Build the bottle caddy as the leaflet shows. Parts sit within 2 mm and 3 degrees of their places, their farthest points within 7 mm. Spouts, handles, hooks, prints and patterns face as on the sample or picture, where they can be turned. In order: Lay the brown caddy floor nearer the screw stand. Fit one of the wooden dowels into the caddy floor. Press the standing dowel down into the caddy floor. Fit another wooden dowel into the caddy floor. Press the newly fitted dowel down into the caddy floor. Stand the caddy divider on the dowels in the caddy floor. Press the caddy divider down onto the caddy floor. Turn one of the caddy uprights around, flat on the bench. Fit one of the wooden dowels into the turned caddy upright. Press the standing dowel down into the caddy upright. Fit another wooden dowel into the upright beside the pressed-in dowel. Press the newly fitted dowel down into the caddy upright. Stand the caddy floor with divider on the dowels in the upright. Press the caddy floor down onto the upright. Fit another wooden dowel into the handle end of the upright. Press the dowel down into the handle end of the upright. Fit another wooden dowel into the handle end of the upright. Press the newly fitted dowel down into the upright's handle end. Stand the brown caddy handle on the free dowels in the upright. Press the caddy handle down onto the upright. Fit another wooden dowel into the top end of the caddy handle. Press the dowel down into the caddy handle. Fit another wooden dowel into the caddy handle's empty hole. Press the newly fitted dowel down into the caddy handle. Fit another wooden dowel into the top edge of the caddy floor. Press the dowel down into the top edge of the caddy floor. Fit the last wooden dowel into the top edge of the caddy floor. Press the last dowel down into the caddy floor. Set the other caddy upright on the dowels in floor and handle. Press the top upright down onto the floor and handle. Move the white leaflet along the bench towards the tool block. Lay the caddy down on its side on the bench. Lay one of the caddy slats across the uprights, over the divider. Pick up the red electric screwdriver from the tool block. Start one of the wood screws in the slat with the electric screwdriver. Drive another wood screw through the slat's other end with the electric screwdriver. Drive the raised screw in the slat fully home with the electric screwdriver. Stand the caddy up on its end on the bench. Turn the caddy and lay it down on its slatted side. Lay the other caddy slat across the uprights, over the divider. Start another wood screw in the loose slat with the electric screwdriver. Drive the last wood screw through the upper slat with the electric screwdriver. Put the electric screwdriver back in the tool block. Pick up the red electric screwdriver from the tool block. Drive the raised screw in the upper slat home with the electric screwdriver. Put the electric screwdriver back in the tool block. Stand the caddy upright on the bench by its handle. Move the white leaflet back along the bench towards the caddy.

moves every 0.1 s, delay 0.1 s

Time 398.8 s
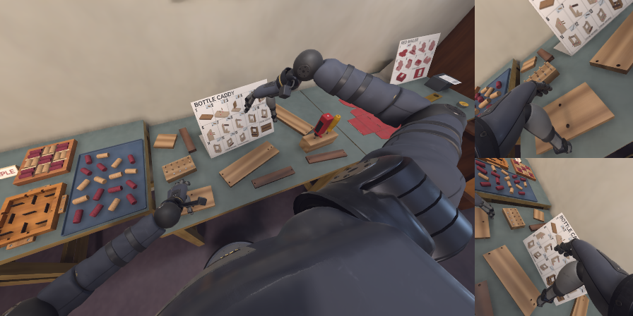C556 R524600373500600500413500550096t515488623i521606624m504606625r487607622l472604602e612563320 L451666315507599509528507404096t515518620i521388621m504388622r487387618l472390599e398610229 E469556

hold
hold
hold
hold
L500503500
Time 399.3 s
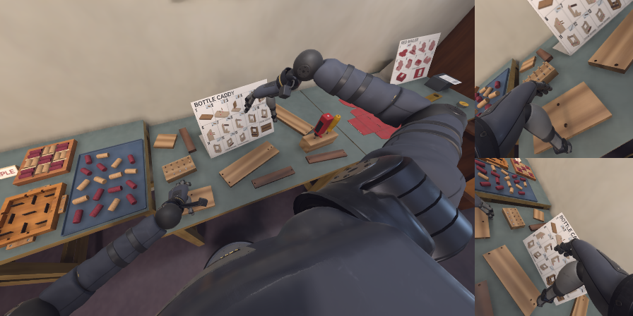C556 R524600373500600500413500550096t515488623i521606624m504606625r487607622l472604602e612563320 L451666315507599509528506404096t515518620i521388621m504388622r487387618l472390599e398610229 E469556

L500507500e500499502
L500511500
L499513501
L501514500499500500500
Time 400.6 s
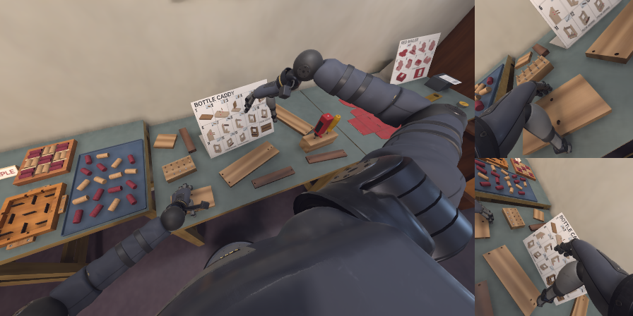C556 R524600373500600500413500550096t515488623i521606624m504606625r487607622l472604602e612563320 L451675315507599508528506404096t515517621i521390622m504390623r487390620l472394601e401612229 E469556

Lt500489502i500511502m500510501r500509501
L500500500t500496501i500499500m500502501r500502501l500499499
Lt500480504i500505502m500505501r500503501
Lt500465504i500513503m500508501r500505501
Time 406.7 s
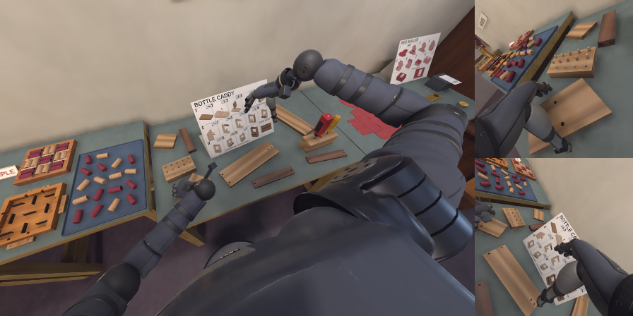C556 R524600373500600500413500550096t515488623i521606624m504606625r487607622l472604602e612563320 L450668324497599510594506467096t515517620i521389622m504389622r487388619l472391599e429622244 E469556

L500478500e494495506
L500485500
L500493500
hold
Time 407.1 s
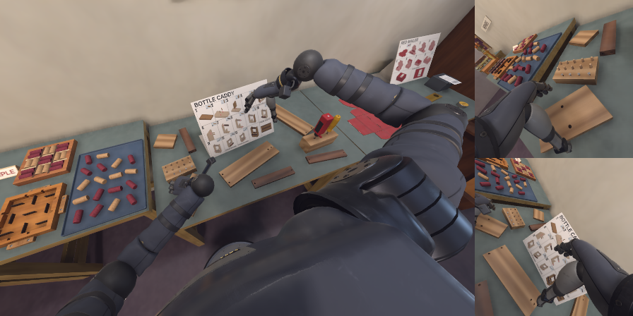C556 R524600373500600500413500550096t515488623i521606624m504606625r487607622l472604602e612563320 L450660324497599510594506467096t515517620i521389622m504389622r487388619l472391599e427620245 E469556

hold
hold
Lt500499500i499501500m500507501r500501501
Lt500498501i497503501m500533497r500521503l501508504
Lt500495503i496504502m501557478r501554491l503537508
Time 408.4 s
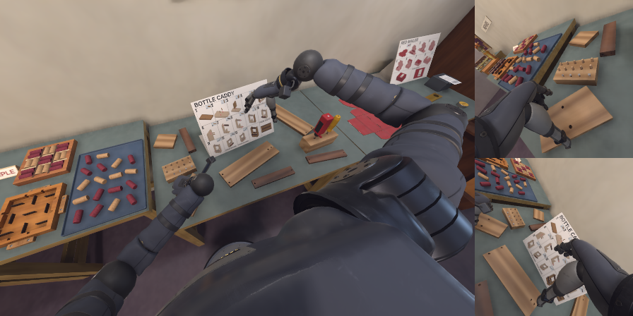C556 R524600373500600500413500550096t515488623i521606624m504606625r487607622l472604602e612563320 L449660324497599510594506467064t515509624i515403626m507457574r490460567l479461561e427620246 E469556

L480501514500502499500t500488501i500507499r500500499
L472501520500503499500i500508489
L464501526500503499500i501512482
L460501529499503499500t500500497i501510484e483486513
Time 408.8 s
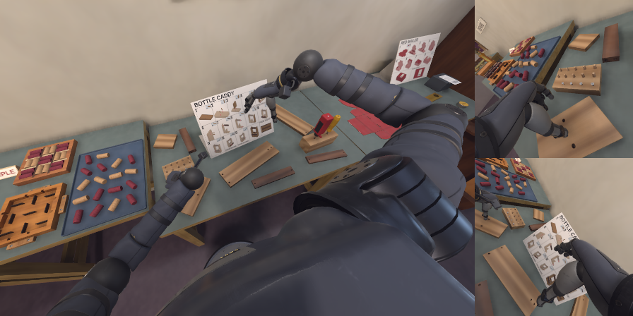C556 R524600373500600500413500550096t515488623i521606624m504606625r487607622l472604602e612563320 L438661332499600510593504464043t515496625i516419616m507457574r490460566l479461560e422617248 E469556

L457500531497502500500t500496493i501509491e485483518
L458499530496501500500t500491486i501510498e490482521
L463501527495500500500t500489484i501512500e495483520
L469502522496500500500t501490487i501510500e499485519
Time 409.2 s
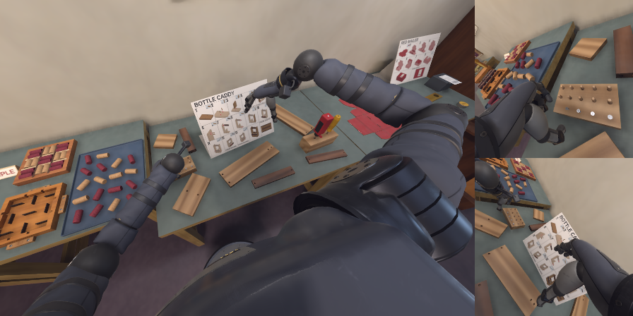C556 R524600373500600500413500550096t515488623i521606624m504606625r487607622l472604602e612563320 L421661345500600504592502462028t516487613i517431608m507457574r490460566l479461560e418610256 E469556

L479504514497500500500t501490494i500505500e501489514
L488504508498499500500t501490498i500503500e501493509
L495502503t501489500e501497505
L498500501500500500500t501492500e500500501
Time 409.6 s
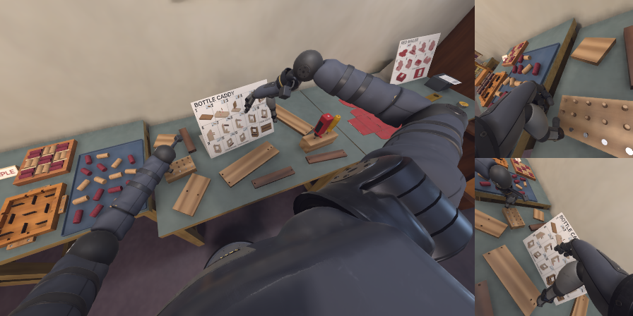C556 R524600373500600500413500550096t515488623i521606624m504606625r487607622l472604602e612563320 L415662349500600500593500462013t517474607i518437608m507457574r490460566l479461560e418606261 E469556

Lt500501499i500503499
Lt501496497i502509496m500500498r500500498l500500498
Lt500498500i500499500m499500500r500501500l501500500
Li499497501r500500501
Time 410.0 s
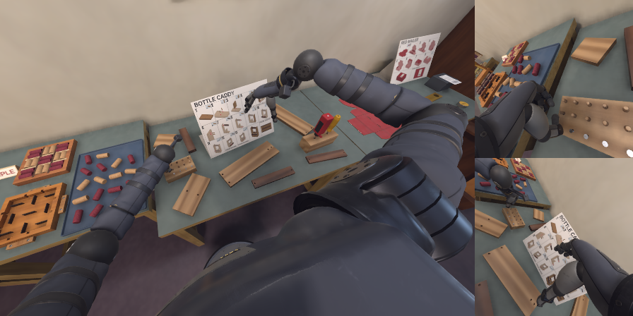C556 R524600373500600500413500550096t515488623i521606624m504606625r487607622l472604602e612563320 L414662349500600500593500462005t518469605i519442606m506457573r490460565l479461559e418606261 E469556

Lt500499501i499495502m500500501r500500501l500500501
hold
hold
L500503500
L500506500
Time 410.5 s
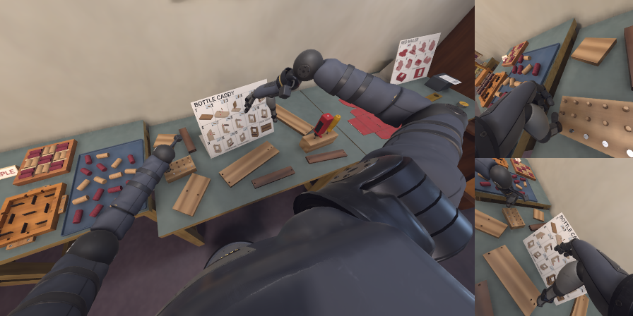C556 R524600373500600500413500550096t515488623i521606624m504606625r487607622l472604602e612563320 L414663349500600500593500462006t518468606i518437608m506457574r490460566l478461560e418606261 E469556

L500509500
L500512500
L500513500
L500512500
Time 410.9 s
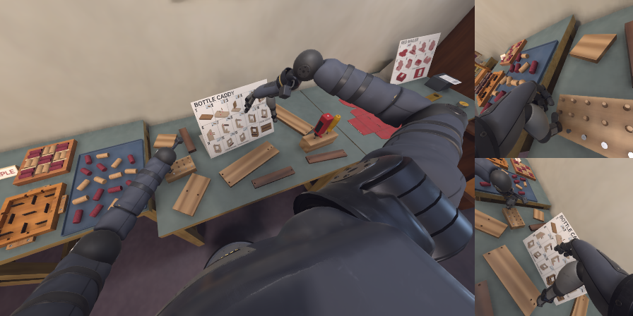C556 R524600373500600500413500550096t515488623i521606624m504606625r487607622l472604602e612563320 L414667349500600500593500462006t518468606i518437608m506457574r490460566l478461560e420607261 E469556

L500511500
L500510499
L500508499
L499505500
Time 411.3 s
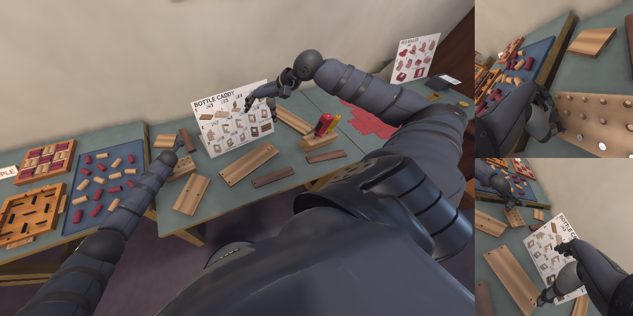C556 R524600373500600500413500550096t515488623i521606624m504606625r487607622l472604602e612563320 L414672349500600500593500462006t518468606i518437608m506457574r490460566l478461560e422608261 E469556

L499502500
L500501500
Lt500496500i500504500
Lt500495500
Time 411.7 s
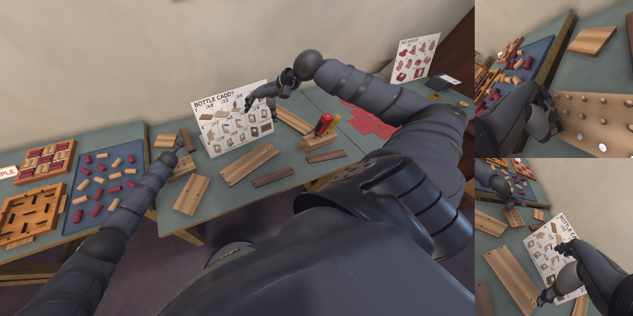C556 R524600373500600500413500550096t515488623i521606624m504606625r487607622l472604602e612563320 L414672349500600500593500462005t517468606i518438607m506457574r490460566l478461560e422608261 E469556

Li500504500
Li500504500
Li500504501
Lt500504500i500504501
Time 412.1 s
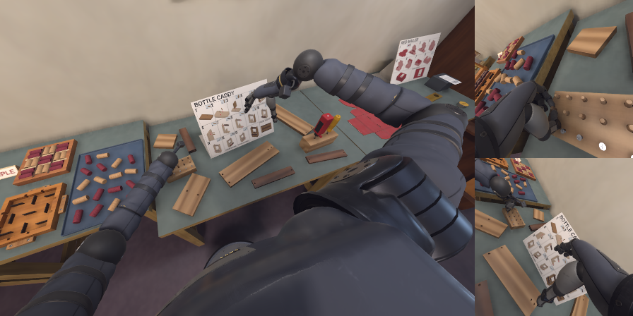C556 R524600373500600500413500550096t515488623i521606624m504606625r487607622l472604602e612563320 L414672349500600500593500462000t517464606i518443607m506457574r490460566l478461560e422608261 E469556

Lt500502500i500500499
Lt500498498i500501498m500500499r500500498l501500498
Lt501494498i501503498m500500497r500500497
Lr500500497l501500497
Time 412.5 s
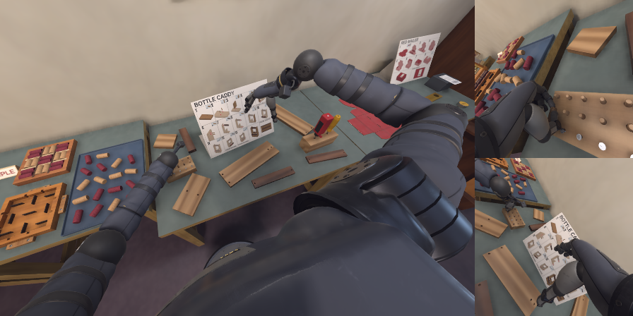C556 R524600373500600500413500550096t515488623i521606624m504606625r487607622l472604602e612563320 L414672349500600500593500462000t517464605i519444606m506457573r490460564l479461558e422608261 E469556

Lm500500497r500500497
Li500503499m500500497r500500497l501500497
Li500504499m500500497r500500497
Lm500500497r500500497l500500498
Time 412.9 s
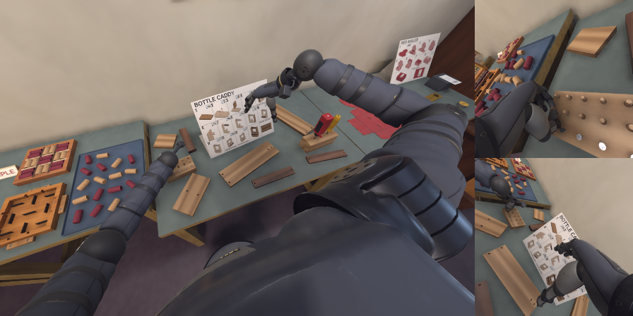C556 R524600373500600500413500550096t515488623i521606624m504606625r487607622l472604602e612563320 L414672349500600500593500462000t518463606i519445607m507457569r490460561l479461555e422608261 E469556

L500500500m500500497r500500497l500500498
L500498500
L500496500m500500497r500499498l500499498
L500491500t500498499i500502499m500499498
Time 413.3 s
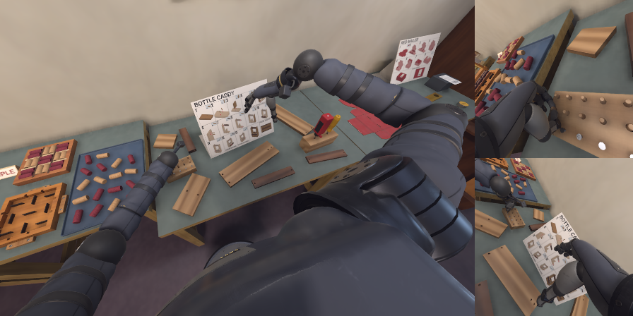C556 R524600373500600500413500550096t515488623i521606624m504606625r487607622l472604602e612563320 L414671349500600500593500462000t518463606i519445607m507457566r491460558l479460553e422608261 E469556

L500486499500501500500t500499499m500499500r499498500l500499500
L504482497500502500500m500500502r499499502l500500501
L509480494500504500500m500500503l500500502
L517483488501506500500
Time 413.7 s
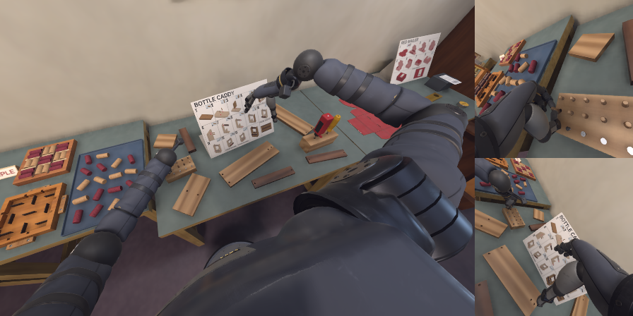C556 R524600373500600500413500550096t515488623i521606624m504606625r487607622l472604602e612563320 L416664348500600500591500459000t518464606i519445607m507456566r490459559l478460553e419608259 E469556

L525487482501508500500e490507483
L534494476500510500500e493509481
L538499474500512500500e497511480
L541504472500513500500t500497499e500512480
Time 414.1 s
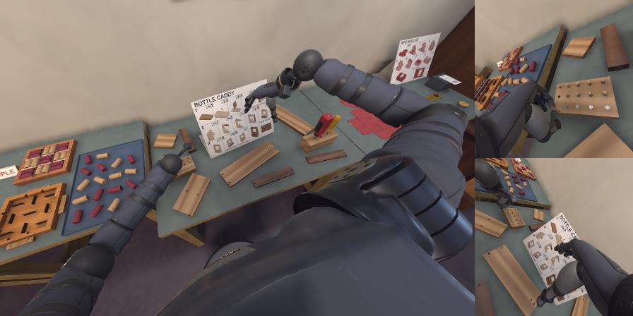C556 R524600373500600500413500550096t515488623i521606624m504606625r487607622l472604602e612563320 L429661339500600501585501447000t518464606i519445607m507456567r490459560l478459554e416612251 E469556

L541506472499513500500t500496499i500503499m500500499r500499499l501500499e502511482
L540509472499512500500i501504498m500500498r500499498e504511484
L539511474499512500500i501503498m500500497l500499498e505510486
L534512478499511499500t500499499i500502499m500500499r500500499l500500499e504508488
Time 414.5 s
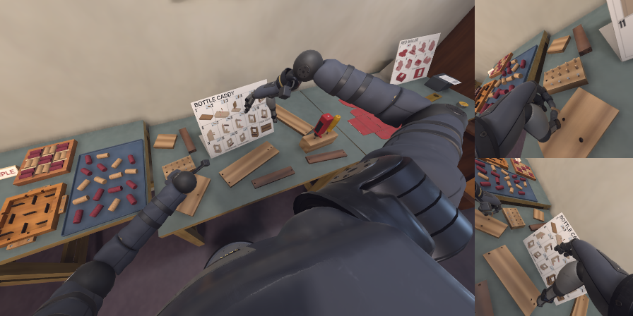C556 R524600373500600500413500550096t515488623i521606624m504606625r487607622l472604602e612563320 L447665327499600501573501432000t517464606i519445607m507456565r490458558l478459553e417617244 E469556

L527512483499509499500m500500501r500500501l500500501
L517511489499507500500m500500502
L510508493500505500500m500500502r500500502
L504504497
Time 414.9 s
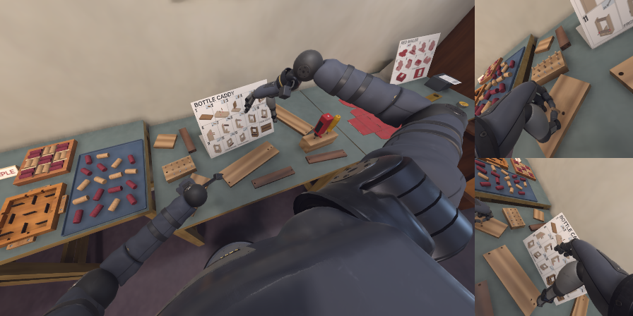C556 R524600373500600500413500550096t515488623i521606624m504606625r487607622l472604602e612563320 L455669322500600500565500424000t517464606i519445607m507456567r490458559l478459554e419619241 E469556

hold
hold
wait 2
L499501501
L498502502
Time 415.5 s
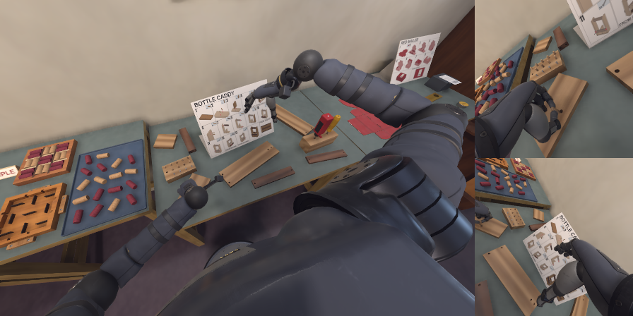C556 R524600373500600500413500550096t515488623i521606624m504606625r487607622l472604602e612563320 L455670322500600500565500424000t517464606i519445607m507456567r490458560l478459554e419619240 E469556

L498504503
L498504502
L499504501
L499503500
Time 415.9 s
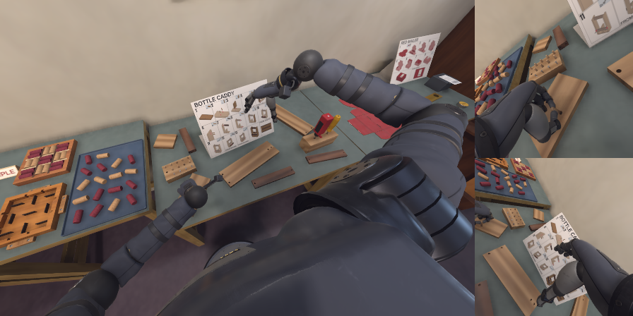C556 R524600373500600500413500550096t515488623i521606624m504606625r487607622l472604602e612563320 L455671322500600500565500424000t517464606i519445607m507456567r490458560l478459554e419619241 E469556

hold
hold
L500500500
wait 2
L500502500
L501503500
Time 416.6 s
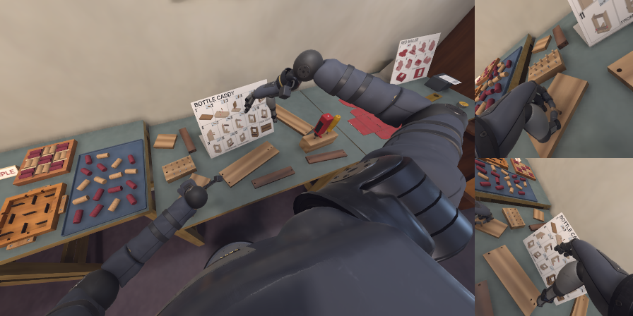C556 R524600373500600500413500550096t515488623i521606624m504606625r487607622l472604602e612563320 L455672323500600500565500424000t517464606i519445607m507456567r490458560l478459554e419619241 E469556

L501504500
L500504500
L500504499
L500504500
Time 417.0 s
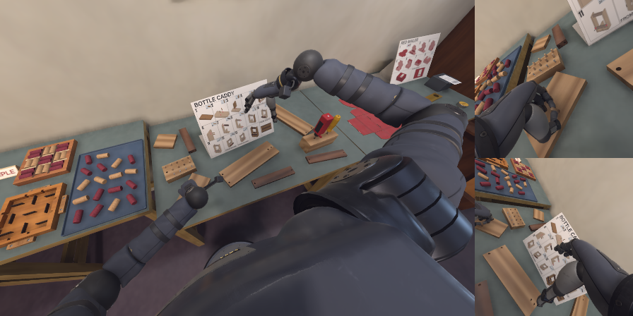C556 R524600373500600500413500550096t515488623i521606624m504606625r487607622l472604602e612563320 L455673323500600500565500424000t517464606i519445607m507456567r490458560l478459554e420620241 E469556

L500504500t501497500
Li500502499
Lt501496500m500500499r500500499
Lt501496499i500503499m500500498r500500498l501500499
Lm500500497r500499497l501500498
Ll500499498
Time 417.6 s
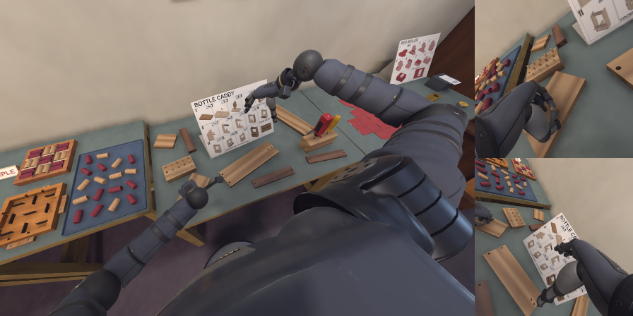C556 R524600373500600500413500550096t515488623i521606624m504606625r487607622l472604602e612563320 L455674323500600500565500424000t517464606i519445607m507456566r490458559l478459553e420620241 E469556

L500500500m500499498r500499498l500499498
hold
hold
hold
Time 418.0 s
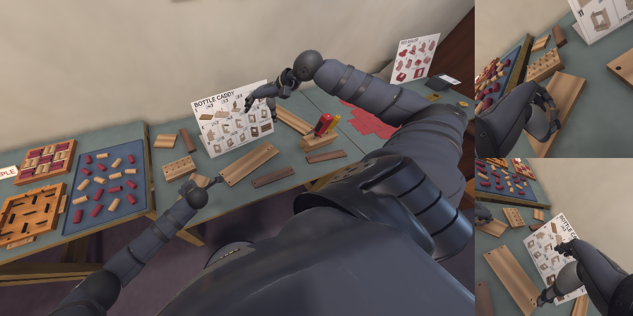C556 R524600373500600500413500550096t515488623i521606624m504606625r487607622l472604602e612563320 L455674323500600500565500424000t517464606i519445607m507455563r490457556l478458551e420620240 E469556

L500500500
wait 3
Lm500500499
Lt500498499i500502499
Lt500501500i500499500m500500501
Lt500502500i500498500m500500501
Lt500503500i499497500
Lt500504501i499496500
Lt500504500
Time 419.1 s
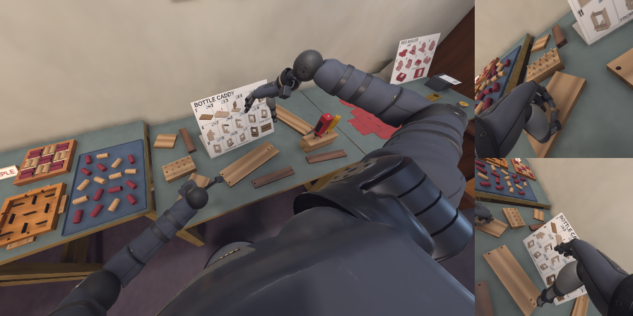C556 R524600373500600500413500550096t515488623i521606624m504606625r487607622l472604602e612563320 L455674323500600500565500424003t517467606i519443607m507455564r490457556l478458551e420620240 E469556

Lt500501500i499496500m500501504r500501504l500500502
Lm500501507l500501503
L500498500m500501507r500501503l500501503
L500495500t501500500i500499501m499500506r500503504l501502505
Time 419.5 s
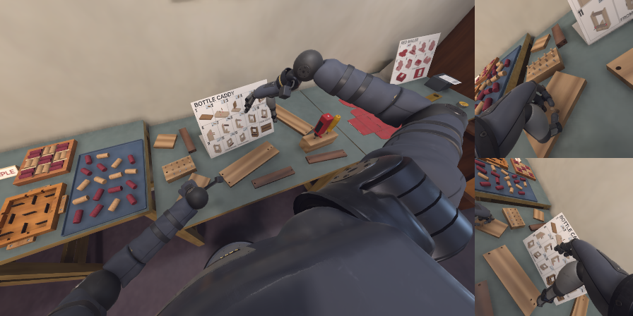C556 R524600373500600500413500550096t515488623i521606624m504606625r487607622l472604602e612563320 L455674323500600500565500424006t517468606i518438607m507456569r490458560l478459553e420620240 E469556

L499490501r500502504
L498487502l501501504
L496489505m500500502r500500502l500500502
L494493508r500500502
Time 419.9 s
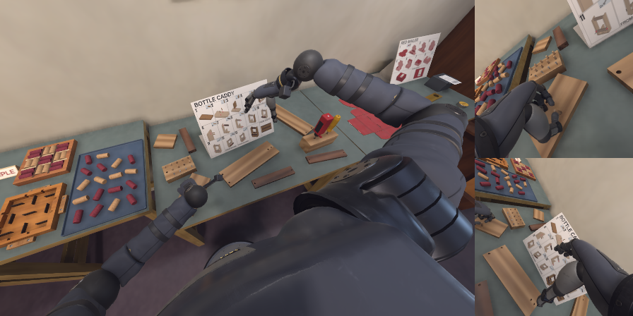C556 R524600373500600500413500550096t515488623i521606624m504606625r487607622l472604602e612563320 L455669323500600500565500424006t518468606i518437608m506456573r490460564l479461558e419619241 E469556

L494499508l500500501
L497504504r500499501
L499508501
L500511500
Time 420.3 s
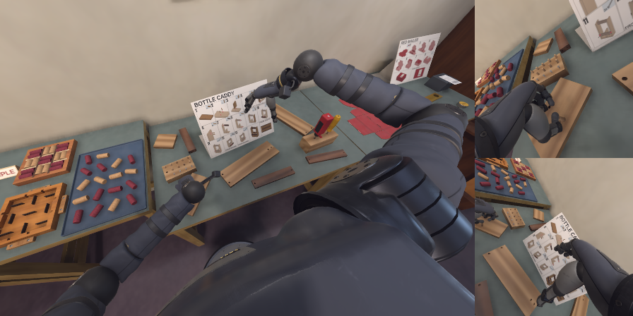C556 R524600373500600500413500550096t515488623i521606624m504606625r487607622l472604602e612563320 L453669326500600500565500424006t518469606i518437608m506456574r490460566l479461559e419619242 E469556

L500512499
L500515499
L499516500
L498515500t501502504
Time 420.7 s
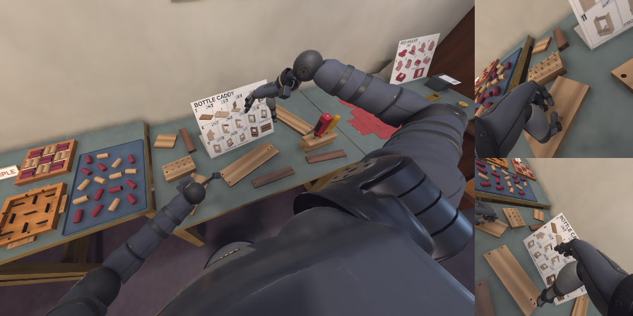C555 R524600374500600500413500550096t515488623i521606624m504606625r487607622l472604602e612563321 L453673326500600500565500424005t517467603i518437608m506456574r490460566l479461560e420619243 E469556

L497515500t502503505
Lt502504506
Lt503505507
Lt503506508
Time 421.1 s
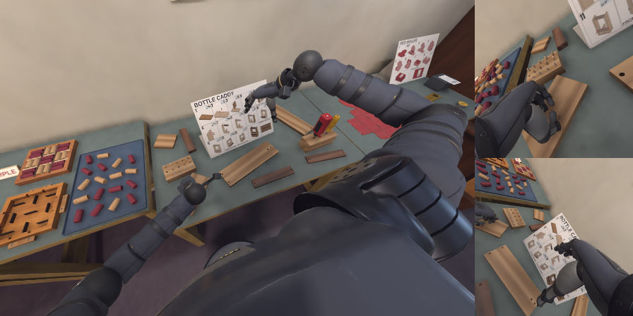C555 R524600374500600500413500550096t515488623i521606624m504606625r487607622l472604602e611563321 L453673327501600501565500424004t516466602i518437608m506456574r490460566l479461560e420619243 E469556

Lt503507509
Lt504508509
Lt504508509
L497514500t504508509
L497511500
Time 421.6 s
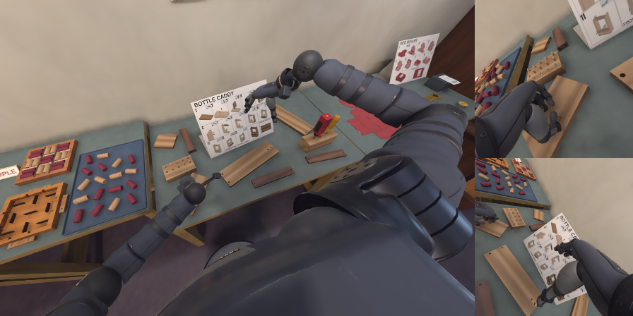C555 R524600374500600500413500550096t515488623i521606624m504606625r487607622l472604602e611563321 L453672327501600501565500424005t516467604i518437608m506456574r490460566l479461560e420619243 E469556

L498506500t505508509e498499501
L498499500499500501500t505508509
L496491502499501501500t504508507
L493483505500502501500
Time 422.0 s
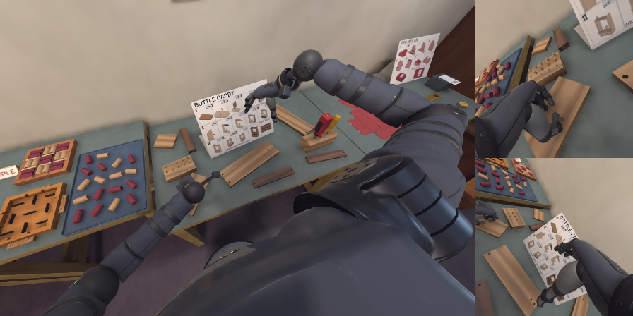C556 R524600373500600500413500550096t515488623i521606624m504606625r487607622l472604602e612563320 L452670326500600500565499424009t520471610i518437608m506456574r490460566l479461560e419618243 E469556

L485478511500504501500t500501500
L475479517500506501500t497495495
L467485524500508501500t497494494e479482509
L462491529500509500500t497495495e479481510
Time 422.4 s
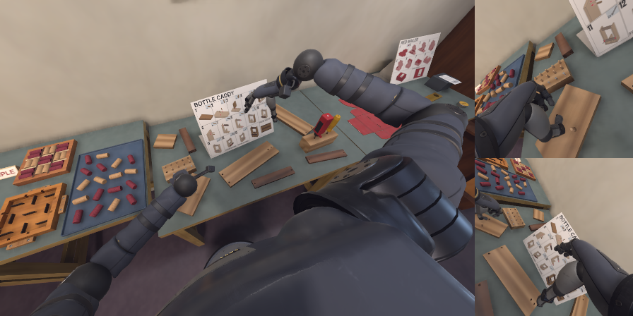C556 R524600373500600500413500550096t515488623i521606624m504606625r487607622l472604602e612563320 L444662332499600499559500419010t519472610i518437608m506456574r490460566l479461560e412613246 E469556

L459496530500509500500e481481510
L459498530500509500500
L459500529500510499500
L460504528501510499500
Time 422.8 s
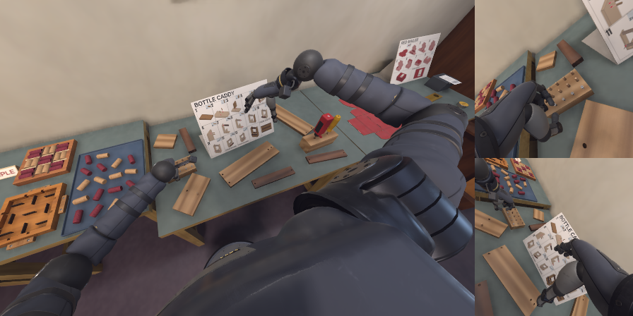C556 R524600373500600500413500550096t515488623i521606624m504606625r487607622l472604602e612563320 L427661345499600499547499412007t517469607i518437608m506456574r490460566l479461560e405605250 E469556

L463508525501510499500
L469510521501509500500
L479510515501507500500
L488509508501504500500
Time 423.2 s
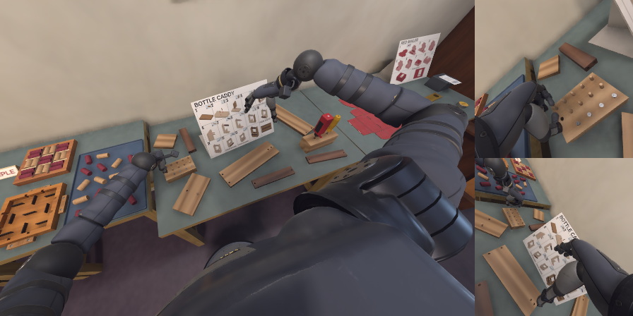C556 R524600373500600500413500550096t515488623i521606624m504606625r487607622l472604602e612563320 L413664355500600499535499406007t517469607i518437608m506456574r490460566l479461560e404601255 E469556

L494505503501502500500
L498502501
L500501500
hold
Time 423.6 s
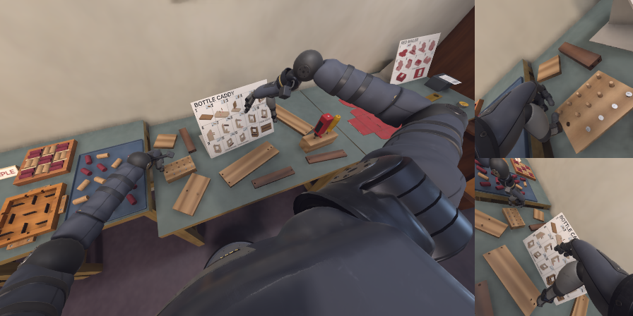C556 R524600373500600500413500550096t515488623i521606624m504606625r487607622l472604602e612563320 L410666357500600500532500405007t517469607i518437608m506456574r490460566l479461560e404601256 E469556

hold
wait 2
L500502499
L500505499
L500509500
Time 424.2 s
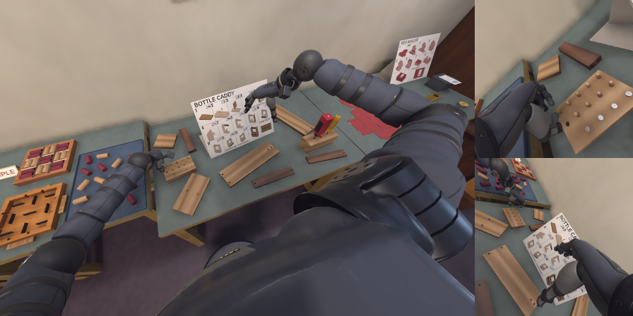C556 R524600373500600500413500550096t515488623i521606624m504606625r487607622l472604602e612563320 L410667356500600500532500405007t517469607i518437608m506456574r490460566l479461560e405601255 E469556

L501510500
L501510500
L500509500
L500507500
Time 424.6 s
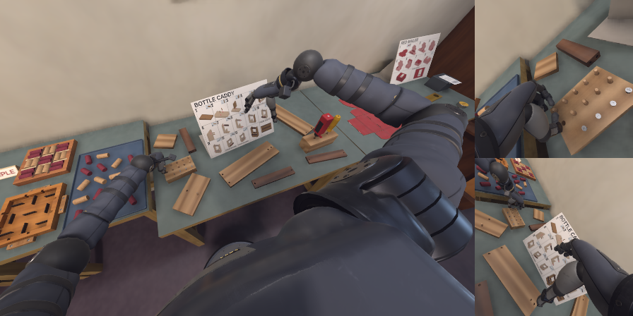C556 R524600373500600500413500550096t515488623i521606624m504606625r487607622l472604602e612563320 L411671357500600500532500405007t517469607i518437608m506456574r490460566l479461560e407602256 E469556

L499505500
hold
hold
Lt500498500i500504500
Lt500497500
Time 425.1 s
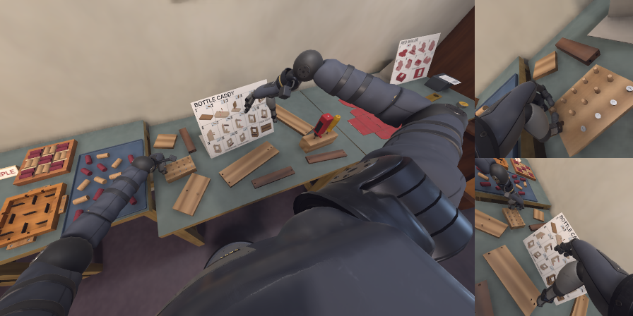C556 R524600373500600500413500550096t515488623i521606624m504606625r487607622l472604602e612563320 L410672357500600500532500405006t517468606i518439608m506456574r490460566l479461560e407602256 E469556

Lt500497500i500505500
Lt500497500i500504501
Lt500497500i500504501
Lt500497500i500505500
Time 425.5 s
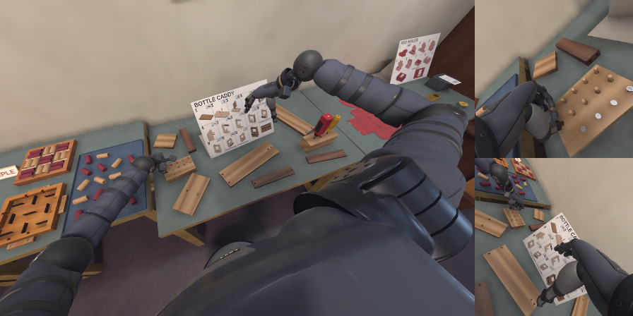C556 R524600373500600500413500550096t515488623i521606624m504606625r487607622l472604602e612563320 L410672357500600500532501405000t517465607i518443608m506456574r490460566l479461560e407602256 E469556

Lt500501500i500503500
Lt500500499i500502499m500500499
Lt501497497i501503497m500500497r500500497l500500497
Lt501496497l501500497
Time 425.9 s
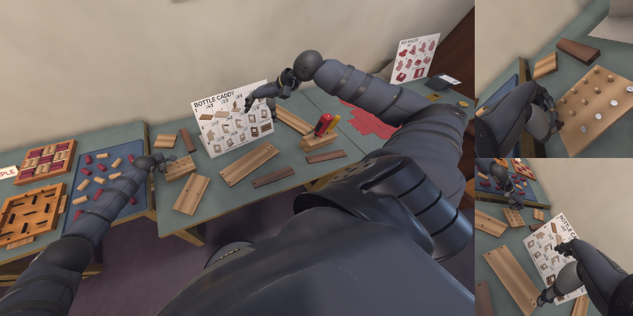C556 R524600373500600500413500550096t515488623i521606624m504606625r487607622l472604602e612563320 L410672357500600500532500405000t517465606i519445607m506456573r490460565l479461559e407602256 E469556

Lt501495498i501504499m500500497r500500497
Lm500500497r500500497l501499498
Lm500500497l500500498
Lm500500497r500500497l500500498
